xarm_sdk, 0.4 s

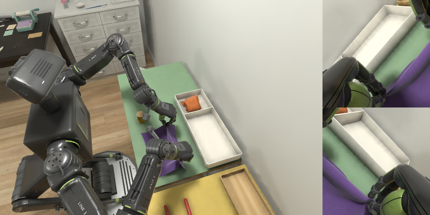R 467 -251 852, 0 0 -100, 98 21 0, 0, tips 17 37 123, 23 52 124, 4 45 124, -10 43 56, -22 41 51. L 472 -70 852, 0 0 -100, -95 30 0, 0, tips 16 -35 124, 23 -46 124, 7 -46 125, -10 -43 56, -22 -42 51. Base. Camera 315 -593 1619, 15 63 -76, 96 -29 -5
right.set_servo_cartesian([466.9, -251.2, 852.4, -180.0, 0.0, 102.1])
right.set_gripper_position(0)
right.move_thumb(17.2, 37.3, 122.6)
right.move_index(23.0, 52.2, 124.2)
right.move_middle(4.1, 45.4, 124.5)
right.move_ring(-10.0, 43.0, 55.9)
right.move_little(-21.8, 41.4, 51.2)
left.set_servo_cartesian([472.1, -69.6, 852.4, 179.9, 0.1, -107.4])
left.set_gripper_position(0)
left.move_thumb(15.7, -35.3, 124.0)
left.move_index(23.4, -45.9, 124.3)
left.move_middle(6.8, -45.5, 124.8)
left.move_ring(-10.1, -42.8, 55.6)
left.move_little(-21.9, -41.7, 50.8)
base.move(0.0, 0.0, 0.0)

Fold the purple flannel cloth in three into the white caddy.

right.set_servo_cartesian([492.5, -251.9, 936.0, -180.0, -0.2, 103.6])
right.move_thumb(16.9, 48.0, 118.6)
right.move_index(21.8, 46.7, 122.1)
right.move_middle(4.8, 39.3, 120.7)
right.move_ring(-10.2, 43.5, 55.6)
right.move_little(-21.4, 41.4, 51.2)
left.set_servo_cartesian([493.4, -71.3, 935.7, 179.9, 0.2, -106.4])
left.move_thumb(16.7, -52.2, 118.0)
left.move_index(20.9, -39.1, 121.3)
left.move_middle(5.0, -39.4, 120.8)
left.move_ring(-10.6, -42.6, 55.8)
left.move_little(-21.6, -41.6, 50.9)
base.move(0.1, 0.0, 0.0)
